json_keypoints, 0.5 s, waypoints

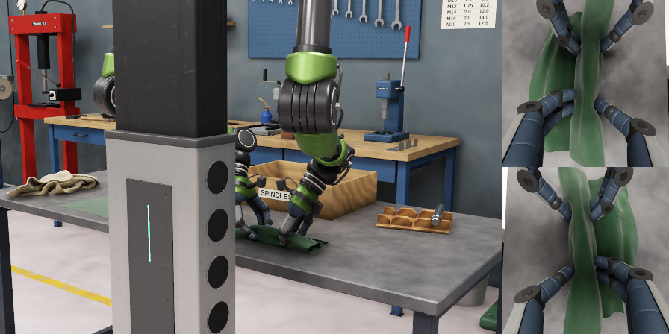R 236 -55 23, 12 42 -90, 99 0 14, 26, tips 0 -22 145, 12 21 147, -12 22 147. L 235 40 23, 13 -42 -90, -99 0 -14, 26, tips 0 21 145, 12 -21 147, -12 -22 147. Base. Camera -1011 -862 458, 79 59 -17, 60 -80 0
{"right": {"points": [220.9, -105.3, 130.7, 212.8, -54.7, 19.8, 258.7, -54.6, 26.2], "thumb": [0.0, -22.3, 145.2], "index": [11.5, 20.7, 146.6], "middle": [-11.5, 21.6, 146.8]}, "left": {"points": [219.8, 89.7, 130.9, 212.6, 39.5, 19.7, 257.7, 39.7, 26.1], "thumb": [0.0, 21.4, 144.9], "index": [11.5, -21.0, 146.7], "middle": [-11.5, -21.5, 146.9]}, "base": [0.0, 0.0, 0.000]}

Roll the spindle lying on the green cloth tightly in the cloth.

{"right": {"points": [208.6, -105.0, 130.5, 200.5, -54.2, 19.7, 246.0, -54.1, 25.9], "thumb": [0.0, -21.6, 144.6], "index": [11.5, 20.9, 146.6], "middle": [-11.5, 20.2, 146.6]}, "left": {"points": [207.0, 90.8, 130.7, 199.5, 40.6, 19.6, 244.7, 40.5, 26.0], "thumb": [0.0, 21.6, 145.0], "index": [11.5, -21.3, 146.7], "middle": [-11.5, -20.6, 146.8]}, "base": [0.1, 0.0, 0.000]}
